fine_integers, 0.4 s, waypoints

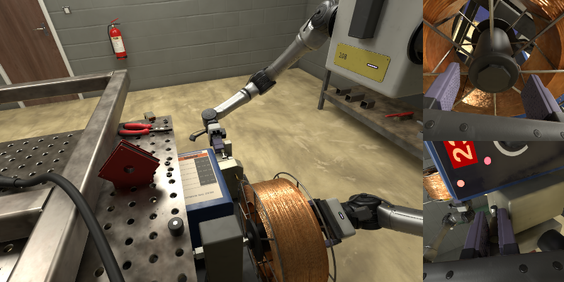R 507 -159 767, 0 94 -34, 0 -34 -94, 15. L 395 303 822, 100 -1 -1, 0 -93 36, 84. Base. Camera 669 604 1343, -14 -81 -57, -97 22 -7
50699,-15886,76652,-19221,-25,-31,1455,39498,30265,82151,20293,3709,20069,8400,0,0,0

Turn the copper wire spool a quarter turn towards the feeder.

50715,-15895,76498,-19017,-3,-9,734,39864,30229,82120,20192,3715,20186,8400,-14,21,-1
